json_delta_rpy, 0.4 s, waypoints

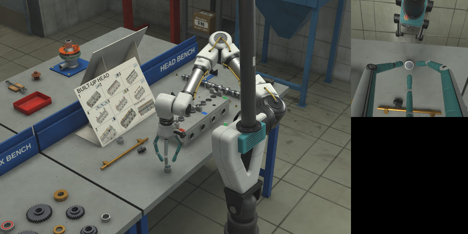R 390 28 57, 0 0 -100, 34 94 0, 43, tips 0 -28 200, 24 14 199, -24 14 199. Base. Camera -820 1219 1388, 58 -60 -54, -72 -69 -2

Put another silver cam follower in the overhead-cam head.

{"arm": {"position": {"x": 0.8, "y": -0.8, "z": -20.7}, "thumb": {"thumb_x": 0.0, "thumb_y": 0.5, "thumb_z": 0.0}, "index": {"index_x": 0.1, "index_y": 0.0, "index_z": -0.1}, "middle": {"middle_x": 0.0, "middle_y": 0.2, "middle_z": 0.0}}, "base": {"forward": 0.0, "left": 0.1, "turn_left": 0.0}}
